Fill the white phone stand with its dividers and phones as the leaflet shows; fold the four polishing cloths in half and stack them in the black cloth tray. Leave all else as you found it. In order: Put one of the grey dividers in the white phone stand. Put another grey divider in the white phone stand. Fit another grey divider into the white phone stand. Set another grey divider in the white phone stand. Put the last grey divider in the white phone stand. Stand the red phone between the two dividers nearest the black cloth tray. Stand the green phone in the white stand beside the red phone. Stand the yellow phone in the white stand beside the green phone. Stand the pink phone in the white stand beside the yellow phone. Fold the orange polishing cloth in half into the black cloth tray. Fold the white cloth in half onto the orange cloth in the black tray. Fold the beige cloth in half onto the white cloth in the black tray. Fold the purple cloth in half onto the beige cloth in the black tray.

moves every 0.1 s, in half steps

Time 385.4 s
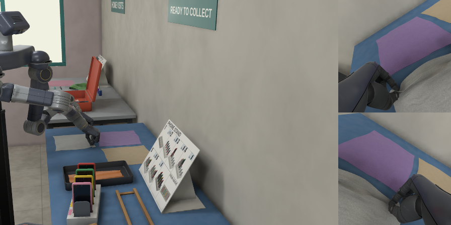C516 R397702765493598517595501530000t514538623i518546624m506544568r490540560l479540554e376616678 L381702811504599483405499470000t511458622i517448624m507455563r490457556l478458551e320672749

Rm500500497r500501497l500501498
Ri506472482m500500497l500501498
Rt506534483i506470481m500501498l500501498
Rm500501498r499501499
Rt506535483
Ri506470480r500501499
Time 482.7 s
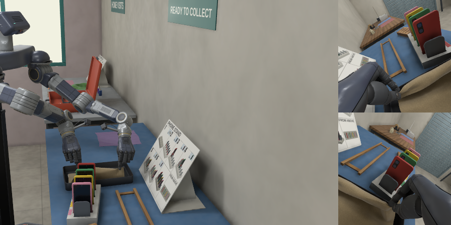C516 R405680641521597492531486406000t506545623i518547624m506545565r490542558l478541553e361599608 L450686654488597481470515594000t513462626i517449625m506455564r490457557l478459551e391633738

R490502525515500505500 L492500518515500505500
R490504525515500505500 L494500517515500505500
R490508525515500505500 L491504517515500505500
R492510524517500506500 L492506518517500504500
R492512521517500506500 L494508517518500505500
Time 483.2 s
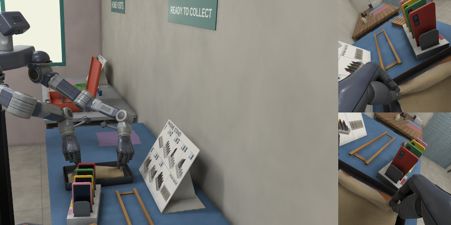C516 R403681648517598505531499405000t506545623i518547624m506545565r490542558l478541553e359602606 L448687659484599494469501595000t513462626i517449625m506455564r490457557l478459551e393630737

R492514521518500505500 L494510514517500506500
R492514521517500504500 L494510514517500506500
R492514518515500505500 L494510514517500504500
R492516518514500506500e494510497 L492508512514500503500
R495512513511500503500e494506497 L492508512511500503500
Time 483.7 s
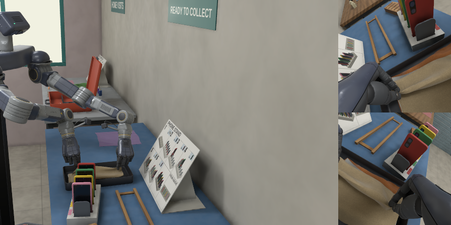C516 R401686654511597521531517406000t506545623i518547624m506545565r490542558l478541553e356605603 L447690663478597511469483594000t512462626i517449625m506455564r490457557l478459551e392623729

R497508508507500502500 L492504510507500502500
R496504504504500502500
hold
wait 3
L497498503
R497498506 L498496507503500500500
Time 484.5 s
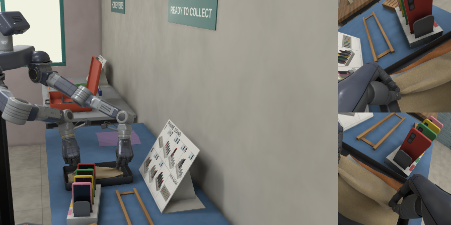C516 R401687655510596525531521407000t506545623i518547624m506545565r490542558l478541553e355606603 L446691664477596514469480593000t512462626i517449625m506455564r490457557l478459551e392622728

R497494508503500500500 L497492511504500502500
R495492513504500502500 L494488514504500502500
R494492514504500502500 L493486520504500502500
R494492517504500502500 L492486521504500502500
R494494517504500502500 L490490522504500502500
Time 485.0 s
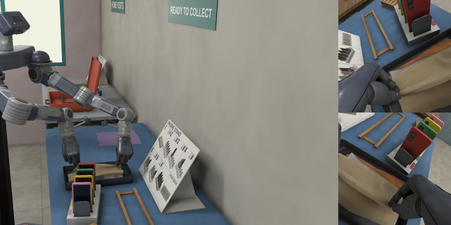C516 R400685658509596528530524408000t506545623i518547624m506545565r490542558l478541553e356606603 L445688668476595518470475592000t513462626i517449625m506455564r490457557l478459551e394624733

R494498517504500502500 L490492522504500502500
R494498517504500502500 L490494522504500502500
R494500517504500502500 L490494522504500502500
R494502517503500500500 L489496524504500502500e507506526
R494502517503500500500e507504507 L492498524504500502500
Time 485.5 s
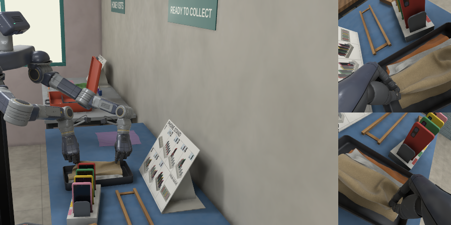C516 R398685663508594532530528409000t506545623i518547624m506545565r490542558l478541553e356608604 L443687674475594521470471591000t513462626i517449625m506455564r490457557l478459551e395628741

R494502517504500502500e505502506 L490498522
R495502515e505504506 L492498518503500500500
R495502513503500500500e505502506 L495498515503500500500
Re501500501
hold
